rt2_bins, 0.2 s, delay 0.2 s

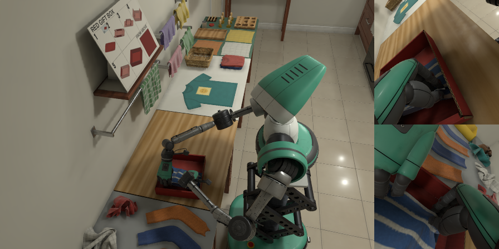R 566 117 27, 0 -1 -100, 4 100 -1, 0, tips 16 36 124, 22 51 126, 5 49 126, -13 48 122, -28 50 110. L 429 118 28, 0 0 -100, 1 100 0, 0, tips 15 -39 125, 22 -53 126, 1 -50 127, -13 -48 122, -28 -50 109. Base. Camera 253 984 1303, 16 -71 -68, -99 -16 -6

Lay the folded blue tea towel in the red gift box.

0 128 128 128 128 128 128 171 128 123 128 127 132 127 128 134 128 128 129 128 128 127 128 128 128 128 128 128 128 169 128 134 128 128 125 128 130 123 127 129 128 127 128 127 128 128 128 128
